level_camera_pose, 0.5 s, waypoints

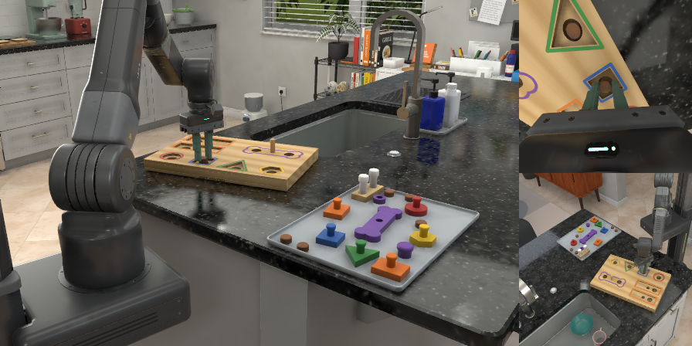R -156 481 1419, 0 100 -1, -78 0 -63, 23. Base. Camera 531, 0 35 94, 100 1 0
R461620605500600499422500437023 B500500500

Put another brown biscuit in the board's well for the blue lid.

R461621605500600500422500437038
